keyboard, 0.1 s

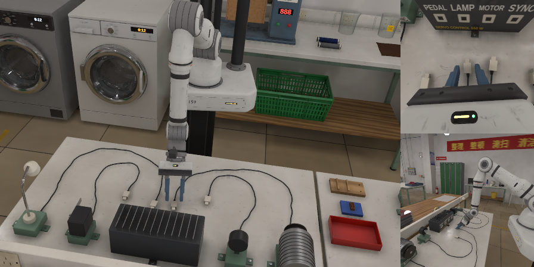R -31 966 1026, 1 78 -62, -100 1 0, 36. Camera 998, 3 56 82, 100 -6 0

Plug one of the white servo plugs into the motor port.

> f3 s1
